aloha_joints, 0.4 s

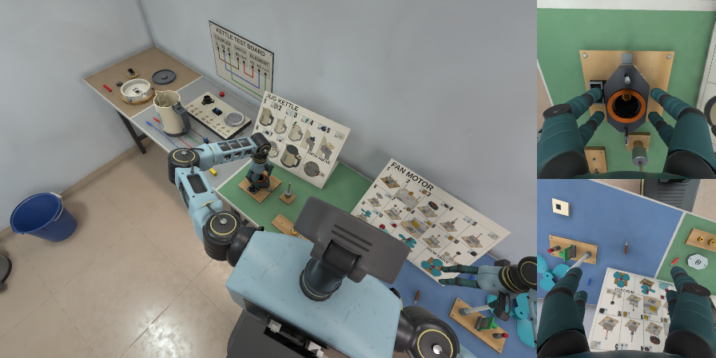R joints 116 112 -95 134 98 -105 -66, 292 -402 269, 7 6 -100, 0 100 6, 112, tips 19 -66 131, 19 66 131, -19 66 131, -19 -66 131. L joints 77 64 -97 93 -97 72 16, 477 346 62, 0 0 -100, 97 -25 0, 63, tips 19 39 132, 19 -40 131, -19 -40 131, -19 40 131. Torso joints 687. Base. Camera -98 46 1020, 51 23 -83, 44 -90 2
[1.351, 1.111, -1.690, 1.621, -1.690, 1.258, 0.282, 0.56, 0.019, 0.039, 0.132, 0.019, -0.040, 0.131, -0.019, -0.040, 0.131, -0.019, 0.040, 0.131, 2.018, 1.949, -1.650, 2.330, 1.716, -1.841, -1.151, 1.00, 0.019, -0.066, 0.131, 0.019, 0.066, 0.131, -0.019, 0.066, 0.131, -0.019, -0.066, 0.131, 0.687, 0.000, 0.000, 0.000]

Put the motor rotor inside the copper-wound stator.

[1.446, 1.117, -1.612, 1.729, -1.613, 1.413, 0.352, 0.24, 0.019, 0.020, 0.132, 0.019, -0.021, 0.131, -0.019, -0.021, 0.131, -0.019, 0.021, 0.131, 2.018, 1.949, -1.651, 2.329, 1.716, -1.841, -1.152, 1.00, 0.019, -0.066, 0.131, 0.019, 0.066, 0.131, -0.019, 0.066, 0.131, -0.019, -0.066, 0.131, 0.687, 0.000, 0.000, 0.000]
